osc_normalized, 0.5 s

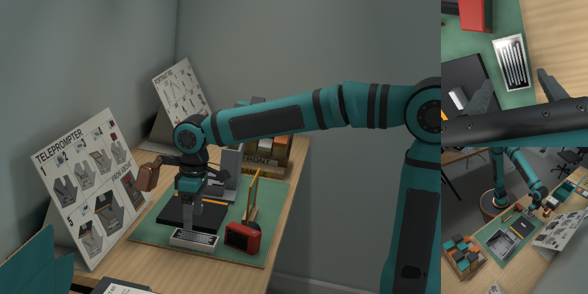R 578 -138 845, -7 1 -100, 13 99 0, 76. Base. Camera 439 1185 1542, 6 -93 -35, -99 -10 10

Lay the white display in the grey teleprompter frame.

[-0.019, -0.005, -0.262, 0.000, 0.000, 0.000, -0.39, 0.000, 0.000, 0.000]
